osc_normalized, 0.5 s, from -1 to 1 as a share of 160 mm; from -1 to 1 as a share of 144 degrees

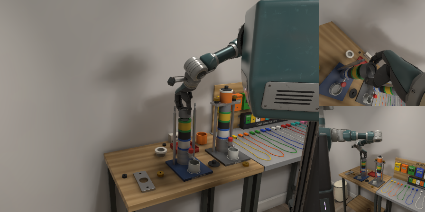R 297 -438 270, -14 -11 -98, 63 -77 0, 48, tips 15 14 124, 24 77 125, 6 77 125, -10 43 56, -22 42 51. Base. Camera 169 578 595, 22 -93 -29, -97 -23 -1

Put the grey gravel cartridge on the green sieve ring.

[0.006, -0.001, -0.012, 0.000, 0.000, 0.000, 0.30, 0.000, 0.000, 0.000, 0.000, 0.000, 0.000, 0.000, 0.000, 0.000, 0.000, 0.000, 0.000, 0.000, 0.000, 0.000, 0.000, 0.000, 0.000]
